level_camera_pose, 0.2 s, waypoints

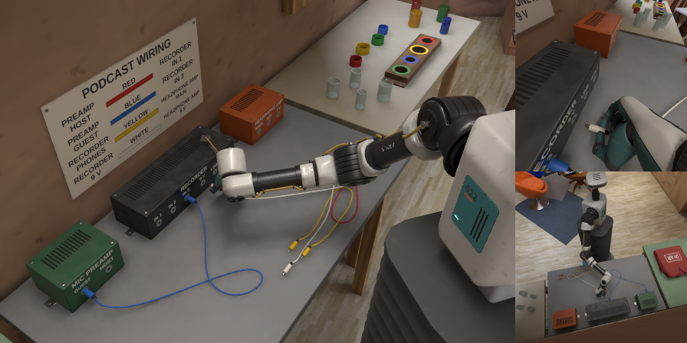R -120 1061 1080, -50 86 2, 54 29 79, 0, tips 18 35 106, 19 56 108, 6 45 62, -10 43 56, -22 42 51. Base. Camera 1106, 0 67 74, 100 0 0
R470765520450586502554529579000t500500500i500500500m500500500r500500500l500500500 B500500500

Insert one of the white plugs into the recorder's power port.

R466769523450586504557530577000t501510495i502490494
